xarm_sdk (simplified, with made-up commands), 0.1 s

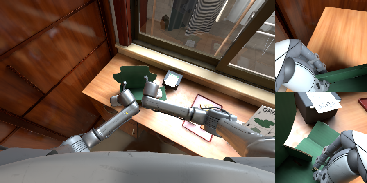R 572 -74 47, 23 38 -90, 26 -91 -32, 0, tips 17 42 134, 25 58 136, 4 56 133, -11 54 131. L 536 141 37, 47 -20 -86, 14 -94 30, 6, tips 17 -41 133, 25 -60 134, 6 -66 135, -11 -65 131. Base. Head 2 58. Camera 123 2 816, 53 2 -85, 4 -100 0
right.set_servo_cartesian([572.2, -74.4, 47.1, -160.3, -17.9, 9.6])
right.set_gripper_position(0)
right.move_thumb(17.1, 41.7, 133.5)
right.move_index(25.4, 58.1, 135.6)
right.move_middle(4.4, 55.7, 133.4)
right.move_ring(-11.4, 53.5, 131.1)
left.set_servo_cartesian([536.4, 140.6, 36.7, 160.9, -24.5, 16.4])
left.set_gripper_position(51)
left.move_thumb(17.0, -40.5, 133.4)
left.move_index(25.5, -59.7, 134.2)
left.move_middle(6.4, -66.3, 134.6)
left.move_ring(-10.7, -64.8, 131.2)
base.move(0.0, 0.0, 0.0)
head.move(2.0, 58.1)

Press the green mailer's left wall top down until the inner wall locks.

right.set_servo_cartesian([572.2, -75.8, 42.2, -159.6, -16.7, 9.9])
right.move_thumb(21.6, 81.7, 110.5)
right.move_index(19.4, 32.0, 121.8)
right.move_middle(5.1, 46.0, 127.9)
right.move_ring(-11.4, 54.2, 131.1)
left.set_servo_cartesian([536.6, 141.9, 35.9, 160.9, -24.5, 16.4])
left.set_gripper_position(0)
left.move_thumb(10.0, -60.9, 125.3)
left.move_index(23.4, -50.0, 130.3)
left.move_middle(6.3, -65.6, 134.4)
left.move_ring(-10.7, -62.2, 130.3)
base.move(0.0, 0.1, 0.0)
